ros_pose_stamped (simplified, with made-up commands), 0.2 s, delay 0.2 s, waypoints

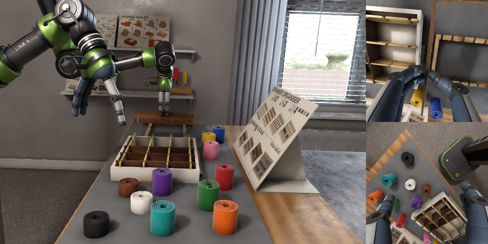R 416 -246 243, 0 0 -100, -82 58 0, 126, tips 0 -75 146, 12 74 147, -12 74 147. L 545 263 144, 0 -8 -100, 0 100 -8, 0, tips 0 8 144, 12 -8 146, -12 -8 146. Base. Camera 607 -985 415, 1 97 -24, 100 0 4
right_pose: {position: {x: 0.4162, y: -0.2461, z: 0.2431}, orientation: {x: 0.461, y: -0.887, z: 0.001, w: 0.000}}
right_gripper: {position: 0.1261}
right_thumb: {thumb_x: 0.0000, thumb_y: -0.0749, thumb_z: 0.1456}
right_index: {index_x: 0.0115, index_y: 0.0737, index_z: 0.1467}
right_middle: {middle_x: -0.0115, middle_y: 0.0737, middle_z: 0.1467}
left_pose: {position: {x: 0.5451, y: 0.2634, z: 0.1443}, orientation: {x: 0.000, y: -0.999, z: 0.040, w: 0.001}}
left_gripper: {position: 0.0000}
left_thumb: {thumb_x: 0.0000, thumb_y: 0.0079, thumb_z: 0.1443}
left_index: {index_x: 0.0115, index_y: -0.0080, index_z: 0.1463}
left_middle: {middle_x: -0.0115, middle_y: -0.0082, middle_z: 0.1465}
base: {forward: 0.0000, left: 0.0000, turn_left: 0.000}

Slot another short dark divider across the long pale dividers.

right_pose: {position: {x: 0.4163, y: -0.2454, z: 0.2432}, orientation: {x: 0.461, y: -0.887, z: -0.002, w: 0.002}}
right_index: {index_x: 0.0115, index_y: 0.0736, index_z: 0.1468}
right_middle: {middle_x: -0.0115, middle_y: 0.0736, middle_z: 0.1468}
left_pose: {position: {x: 0.5409, y: 0.1450, z: 0.1330}, orientation: {x: 0.000, y: -1.000, z: 0.022, w: 0.001}}
left_gripper: {position: 0.0001}
left_thumb: {thumb_x: 0.0000, thumb_y: -0.0111, thumb_z: 0.1335}
left_index: {index_x: 0.0115, index_y: 0.0089, index_z: 0.1376}
left_middle: {middle_x: -0.0115, middle_y: 0.0093, middle_z: 0.1380}
base: {forward: 0.0004, left: 0.0004, turn_left: 0.000}
